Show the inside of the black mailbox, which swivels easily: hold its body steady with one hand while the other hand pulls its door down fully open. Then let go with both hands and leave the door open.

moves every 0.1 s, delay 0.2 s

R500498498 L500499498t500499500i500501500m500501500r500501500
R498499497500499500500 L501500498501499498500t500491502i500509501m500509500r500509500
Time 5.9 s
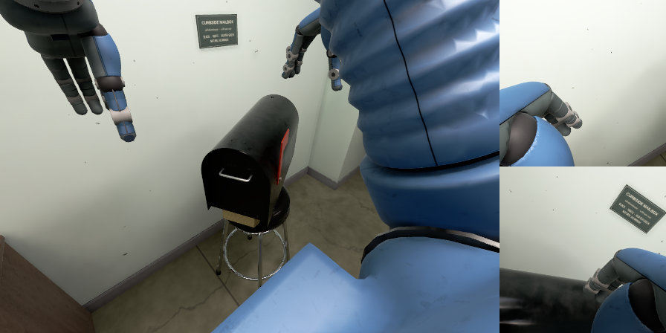C537 R547541422500600500436500577154t526483696i537667699m507668700r478668694e507455321 L428544355500600500564500423154t526517696i537333699m507332700r478331694e394459233

R495500495500498500500 L502502498501497495500t500488502i500513501m500512500r500512500
R490502492500497500500 L503506498502493490500t500485501i500514500m500512500r500512500
R485504489500495500500 L504510499502490486500t500489500i500512500m500512500r500512500
R479506485500494500500 L506515499503488483500t500491499i500512500m500512500r500512500
R474507482500494500500 L510519499503488482500t500489500i500513500m500512500r500512500
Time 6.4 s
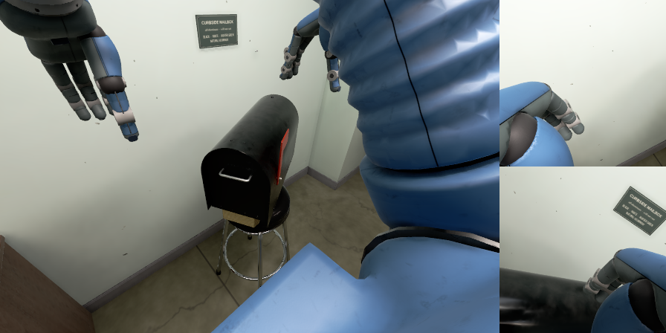C537 R544542420500600500433500575154t526483696i537667699m507668700r478668694e505455319 L430546355510599502569495428125t527500698i537351700m507348699r478347694e391460233

R471507480500494500500 L513521498504488481500t500488500i500512500m500512500r500512500
R469507479500493500500 L514523498504488481500t500488500i500512500m500512500r500512500
R469507479500493500500 L514525497504488481500t500490500i500512500m500512500r500512500
R469507478500493500500 L514525498503488482500t500491500i500512500m500512500r500512500
R468507479499494500500 L515526497503487482500t500490500i500512500m500512500r500512500
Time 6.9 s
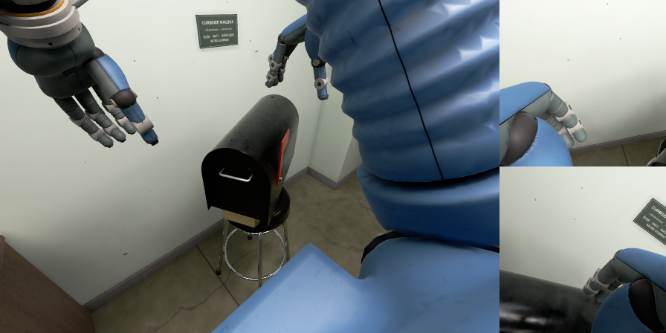C537 R532546413500600501426500568154t526483696i537667699m507668700r478668694e498456312 L437556356537592512577477441088t527483698i537371700m507368700r478367694e383466233

R468507478499493501500 L515526497503487482500t500491500i500512500m500512500r500512500
R468508478499493501500 L515526496503487481500t500491500i500512500m500512500r500512500
R468508478500493501500 L516527496503488481500t500491500i500512500m500512500r500512500
R468508479500494500500e491502485 L517527496503488481500t500490500i500510500m500512500r500512500
R469509479499494500500e499496483 L516528496504488482500t500489500i500505500m500505500r500505500
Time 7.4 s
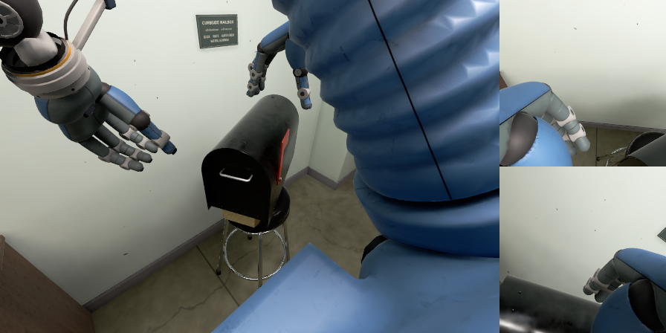C537 R518550404500600501420500560154t526483696i537667699m507668700r478668694e491457304 L445567356558578525578456455054t527469698i537391700m507387700r478387694e375473233

R471509480499494501500e504492484 L517527496504488482500t500489500i500503500m500505500r500505500e491513506
R473510480500493501500e508491486 L517528496503488482500t500498500i500503500m500502500
R474511482500493501500e510490487 L517527496503487482500t500490497i500508498m500506498
R475512482500493501500e514489489 L516528496503487482500t500498500i500501500m500501500
R476513483500493501500e516488493 L517527496503487482500t500488498i500504499m500503499
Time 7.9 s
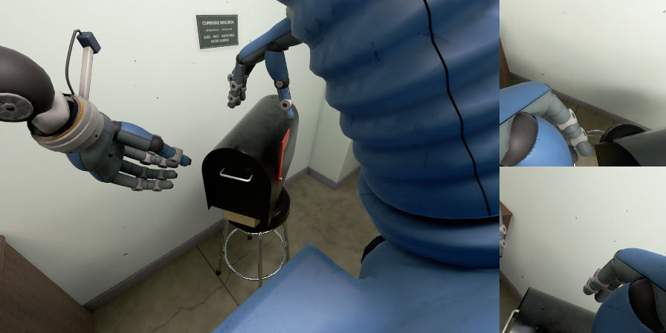C537 R505556396501600500414501552154t526483696i537667699m507668700r478668694e492454294 L454579357571557541570437466032t527456698i537400699m507397699r478396694e372478235

R478514485500493501500e518488496 L517527497502488482500t499501501i500495501m500499501
R480516486500494501500e514491501 L518527497502488482500t500496499i500501500m500502500e479543518
R483518487500494501500e513493506 L518527497502488482500t500504501i500496501m500499501e469562519
R486519489501494501500e517492510 L518525498503487482500
R489517491501493502500e518492514 L517524499503487482500
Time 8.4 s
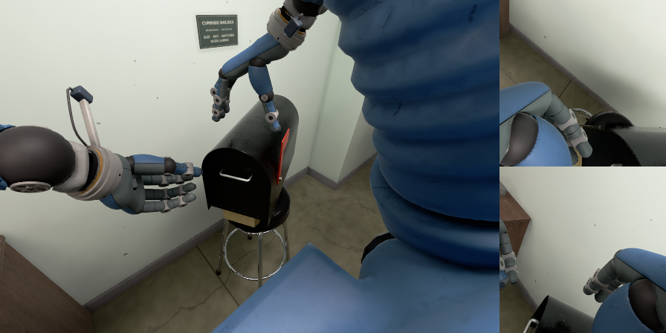C537 R495564390501600500410501543154t526483696i537667699m507668700r478668694e498450291 L462590357575534557555420475025t527450697i537400699m507398699r478396694e365492241

R493514493501494501500e513496515 L518523500504487481500
R497510495500495501500e506500515 L518522500504488481500
R498506497500497501500 L517520501504488480500
L516519502504488480500
L516518503504488480500
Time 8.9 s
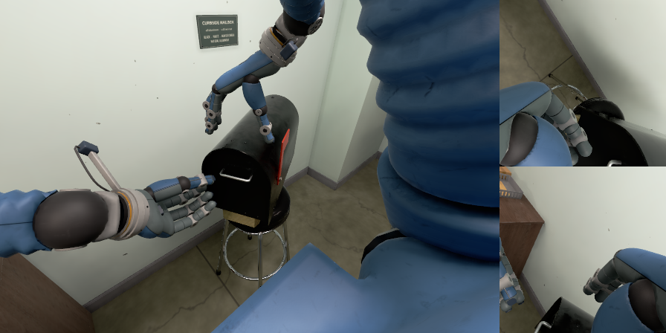C537 R492570388501600500406501535154t526483696i537667699m507668700r478668694e503447294 L469599359568511572536409481030t527453698i537397700m507397700r478396694e354529247

L516516504504487481500
R500498498 L516514504504487481500
L516513505504487481500
L514512506504487481500
L512509506505487481500
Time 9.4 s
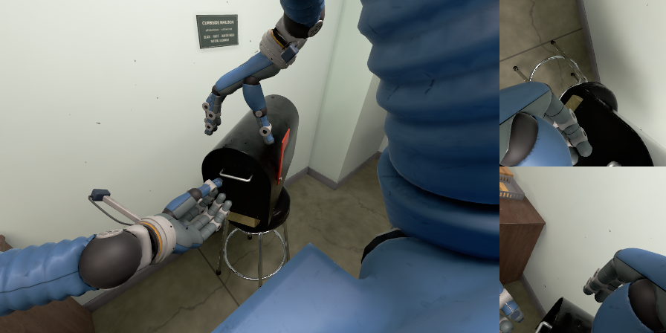C537 R492571388500600500406500535154t526483696i537667699m507668700r478668694e504447294 L476606362553489584512403481030t527453698i537397700m507397700r478396694e356567249

L510506504504489483500
L507504503503491487500
L504502502502494491500
hold
L500499499
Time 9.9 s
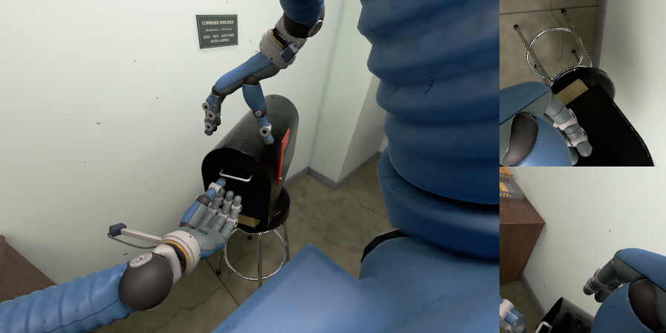C537 R492571388500600500406500535154t526483696i537667699m507668700r478668694e503447294 L479608365535475590492403476030t527453698i537397700m507397700r478396694e365592247

hold
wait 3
R500498498
R500497497 L500497497
R500497496
hold
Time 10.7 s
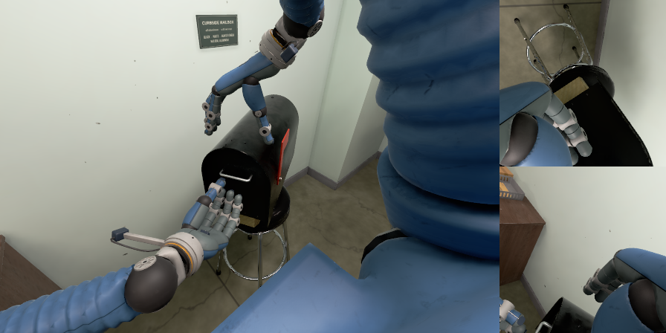C537 R492571388500600500406500535154t526483696i537667699m507668700r478668694e503447294 L479608365533474591491403476030t527453698i537397700m507397700r478396694e366594246

hold
hold
R500507498 L502496505t500498500i500503500m500503500r500503500
R500516498500501500500 L505494512i500502500m500501500r500504500
R500525497 L508491521t500494499i500504499m500502499
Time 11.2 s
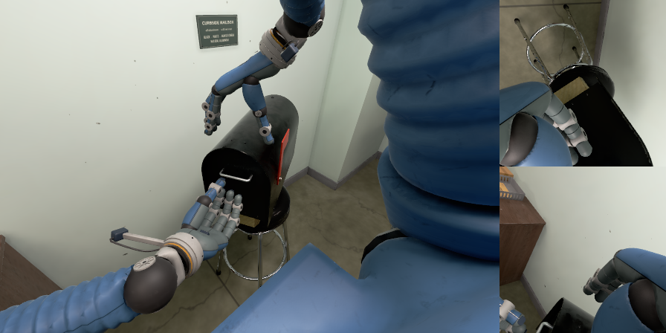C537 R492570387500600500406500535154t526483696i537667699m507668700r478668694e503447294 L479608365533474591491403476030t527453698i537398700m507397700r478396694e366594247

R500528498t500504501i500496501m500496500r500496500 L510491525500501500500t500496500i500505500m500505500r500505500
R500523498t500511502i500489501m500488500r500488500 L509491523
R500515498i500488501m500488500r500488500 L507492519t500498501i500504500m500504500r500505500
R500506497t500513500i500489500m500488500r500488500 L505493512t500497501i500504500m500504500r500504500
Rt500505501i500499501m500501500r500497500 L504494508t500496500
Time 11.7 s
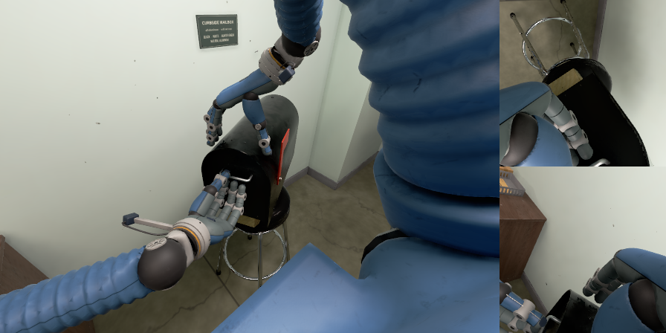C537 R492581387500600500406500535144t527490698i537659700m507660699r478660694e502449300 L483605374534474590490404476018t527448698i537404700m507404700r478403694e370590253

Rt500508502i500498501m500500501 Li500502500m500501500
Lt500493498i500503499m500503499
Rt501506502i500496501 Lt499499500i500498501m500501500
Lt499498500i500502500m500504500r500504500
L500498500t500498501i500502501m500504500r500505500
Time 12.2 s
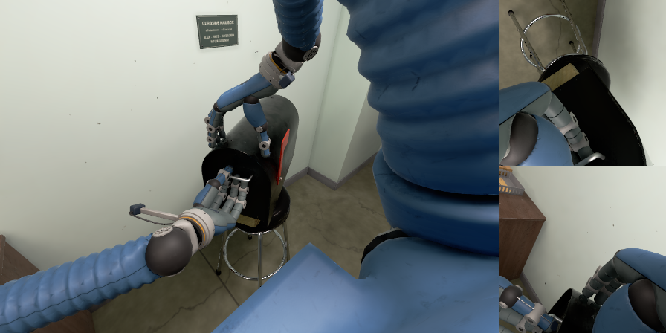C537 R492581388500600501407500536144t526490698i537660699m507661700r478655694e502449300 L484604378534474590491403476006t527441697i537410699m507408699r478407694e371589256

Lt500496500i500503501m500505500r500505500
Lt500496500i500503501m500505500r500505500
Lt500495500i500503500m500504500r500504500
Lt500496498i500501499m500500499r500501499
Lt501491497i500503498m500500499r500503499
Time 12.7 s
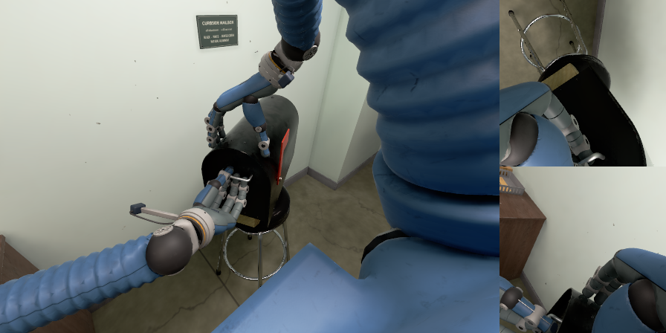C537 R492581388500600500407500536144t526490698i537660699m507661700r478655694e502449300 L484604378534474590491403476000t527439698i537415700m507414700r478412694e372589256

Lt501487495i500505497m500501498
Li500505498
Lr501503499
Li500505499m500501500r501504498
L499500496501500500500
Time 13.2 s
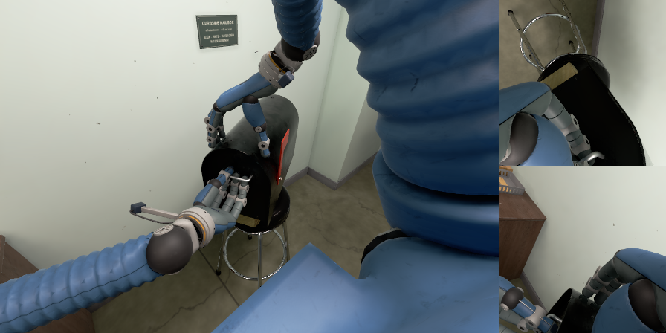C537 R492581388500600500406500535144t526490698i537660699m507661700r478655694e502449300 L484604378534474590491403476000t527436697i537416698m507415698r478413694e372589256

L497501492502500499500
L495503485504500498500
L492506478505500498500
L489510469507500497500
L486515463510501496500
L484523459512501495500
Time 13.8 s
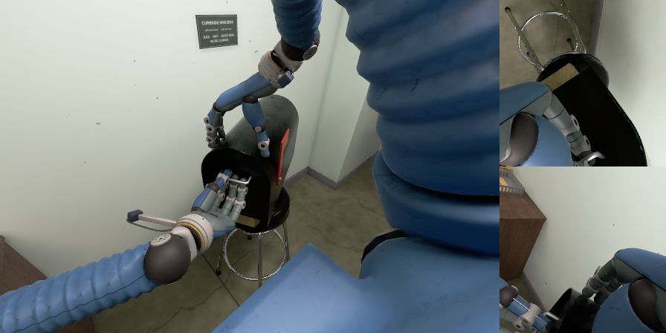C537 R491581387500600500406500535144t526490698i537660699m507661700r478655694e502449300 L482605373533470589489405472000t527436697i537416699m507415698r478414694e369596249

Rt502506501m500498500 L483529456514501495500
L484535457514500495500
L485538460514500495500e508552426
L488539465513500496500r500502499e514545432
L490538472511500496500t502489497i499505498e519540438
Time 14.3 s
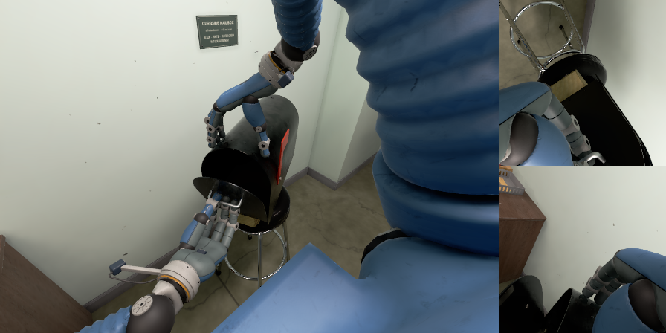C537 R492581388500600500407500535144t526490698i537660699m507661699r478655694e502449301 L475615356530451582483413455000t526436697i537416699m507416698r478414694e369620220

L492536477509500497500e526538442
L493535480508500497500
L494536483506500498500i500506498e524524462
L496536486505500498500e512511482
L497534489505501499500e499499503
